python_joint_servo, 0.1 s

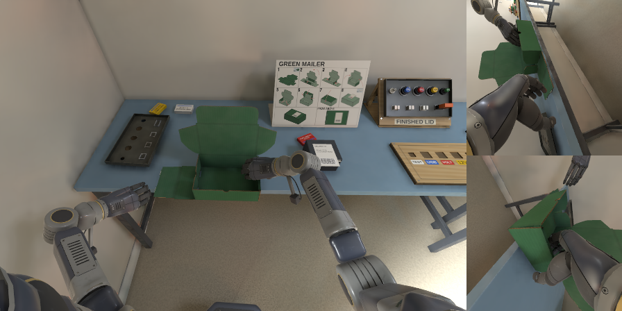R joints 17 31 -36 66 53 -60 -103, 592 -57 848, 57 3 -82, -13 99 -5, 58, tips 15 10 125, 21 83 126, 4 83 125, -13 83 122, -27 86 109. L joints 49 7 -2 85 57 -80 -143, 466 373 846, 72 21 -67, -28 96 0, 59, tips 15 -10 124, 21 -83 126, 4 -83 126, -13 -84 122, -28 -86 109. Torso joints 645. Base. Camera 111 5 1503, 65 4 -76, 6 -100 0
right.servo_j([0.293, 0.549, -0.632, 1.159, 0.922, -1.043, -1.796])
right.gripper.move(0.058)
right.move_thumb(0.015, 0.010, 0.125)
right.move_index(0.021, 0.083, 0.126)
right.move_middle(0.004, 0.083, 0.125)
right.move_ring(-0.013, 0.083, 0.122)
right.move_little(-0.027, 0.086, 0.109)
left.servo_j([0.862, 0.121, -0.041, 1.487, 0.999, -1.388, -2.488])
left.gripper.move(0.059)
left.move_thumb(0.015, -0.010, 0.124)
left.move_index(0.021, -0.083, 0.126)
left.move_middle(0.004, -0.083, 0.126)
left.move_ring(-0.013, -0.084, 0.122)
left.move_little(-0.028, -0.086, 0.109)
torso.move(0.645)
base.move(0.000, 0.000, 0.000)

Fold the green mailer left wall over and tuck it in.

right.servo_j([0.260, 0.609, -0.628, 1.195, 0.848, -1.150, -1.545])
right.move_ring(-0.012, 0.084, 0.122)
left.move_index(0.021, -0.084, 0.126)
left.move_middle(0.004, -0.084, 0.126)
